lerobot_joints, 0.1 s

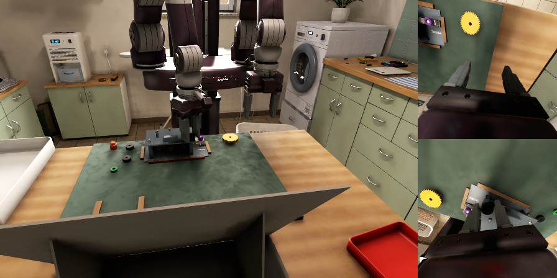R joints -20 25 23 112 1 20 165, 371 -74 87, -1 0 -100, 57 -82 0, 32. L joints -9 9 33 108 2 31 7, 381 133 147, 0 -2 -100, 1 100 -2, 70. Torso joints 788. Base. Camera 1026 -135 444, -86 15 -49, 17 99 1
{"right_j1.pos": -20.1, "right_j2.pos": 25.3, "right_j3.pos": 23.0, "right_j4.pos": 112.4, "right_j5.pos": 0.5, "right_j6.pos": 19.6, "right_j7.pos": 165.1, "right_grip.pos": 34, "left_j1.pos": -9.3, "left_j2.pos": 8.6, "left_j3.pos": 32.6, "left_j4.pos": 107.7, "left_j5.pos": 1.8, "left_j6.pos": 31.1, "left_j7.pos": 7.2, "left_grip.pos": 75, "t1.pos": 788.5, "forward.pos": 0.0, "left.pos": 0.0, "turn_left.pos": 0.0}

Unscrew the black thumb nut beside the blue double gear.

{"right_j1.pos": -20.4, "right_j2.pos": 25.2, "right_j3.pos": 23.0, "right_j4.pos": 112.4, "right_j5.pos": -0.2, "right_j6.pos": 19.6, "right_j7.pos": 165.6, "right_grip.pos": 34, "left_j1.pos": -9.3, "left_j2.pos": 8.6, "left_j3.pos": 32.6, "left_j4.pos": 107.7, "left_j5.pos": 1.8, "left_j6.pos": 31.1, "left_j7.pos": 7.2, "left_grip.pos": 75, "t1.pos": 788.5, "forward.pos": 0.1, "left.pos": 0.0, "turn_left.pos": 0.0}
